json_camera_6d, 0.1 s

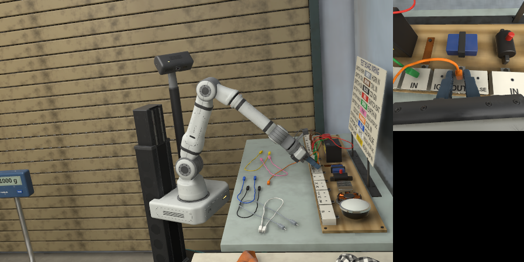R 535 152 1821, 79 61 12, -6 26 -96, 19. Base. Camera 1534, -12 -96 -25
{"arm": {"position": [0.535, 0.152, 1.821], "rotation": [0.614, -0.752, -0.241, -0.059, 0.261, -0.964], "gripper": 0.019}, "base": [0.000, 0.000, 0.000]}

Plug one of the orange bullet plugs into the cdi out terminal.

{"arm": {"position": [0.534, 0.153, 1.820], "rotation": [0.614, -0.752, -0.241, -0.059, 0.261, -0.964], "gripper": 0.026}, "base": [0.000, 0.000, 0.000]}
